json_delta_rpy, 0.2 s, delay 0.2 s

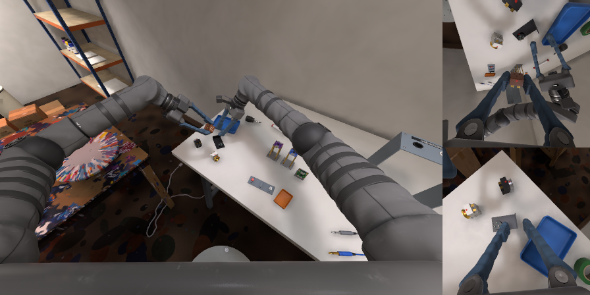R 669 0 57, -9 47 -88, 95 31 7, 32. L 574 53 166, -4 -76 -65, 88 -34 33, 29. Camera 96 0 621, 63 0 -78, 0 -100 0

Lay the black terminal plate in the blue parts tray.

{"right": {"position": {"x": -0.5, "y": 3.8, "z": -6.4}, "rotation": {"roll": -0.4, "pitch": -0.3, "yaw": 0.1}}, "left": {"grip": 0.00}}
